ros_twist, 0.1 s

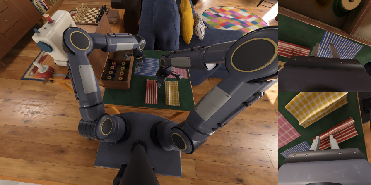R 395 -109 82, 0 0 -100, -92 40 0, 34. L 525 62 72, 0 0 -100, 97 25 0, 34. Base. Head 6 64. Camera 34 6 656, 43 4 -90, 10 -99 0

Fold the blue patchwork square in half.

right_twist: {linear: {x: 0.182, y: 0.019, z: -0.019}, angular: {x: 0.00, y: -0.02, z: 0.54}}
right_gripper: {position: 0.034}
left_twist: {linear: {x: 0.017, y: 0.041, z: -0.051}, angular: {x: 0.00, y: -0.04, z: -0.65}}
left_gripper: {position: 0.034}
cmd_vel: {linear: {x: 0.000, y: 0.000}, angular: {z: 0.00}}
head: {pan: 0.00, tilt: 0.00}
